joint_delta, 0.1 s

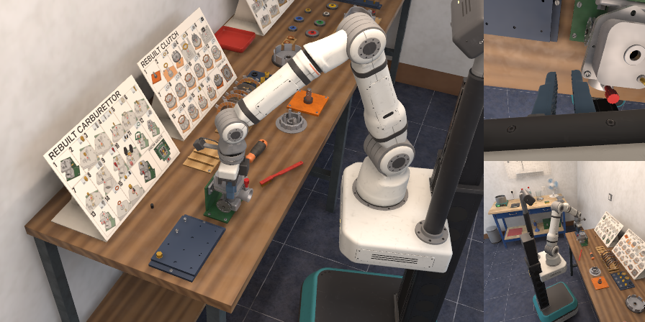R joints -25 15 112 0 53 28, 479 191 994, 1 0 -100, -7 -100 0, 16. Torso joints 464. Base. Camera 287 1340 2119, 11 -75 -66, -99 -14 0

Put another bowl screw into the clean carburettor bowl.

R503565428500506487501 B500500500
